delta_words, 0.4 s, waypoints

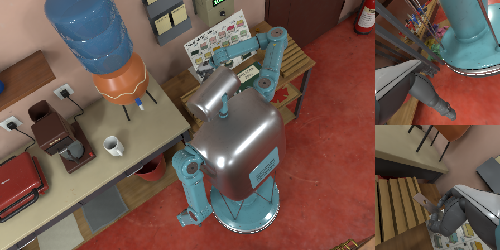R -138 1429 1087, 0 100 0, -93 0 37, 10, tips 18 29 107, 18 63 108, 6 45 63. L -284 1921 432, -3 99 -14, -21 -14 -97, 96, tips 15 12 123, 21 -106 124, 4 -106 125. Base. Camera 2327, -15 87 48, 99 17 0

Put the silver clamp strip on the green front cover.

R right 84 down 8 near 20 ccw 26 close 10t501509496i502490495m500500500 L right 0t500500500 B500500500
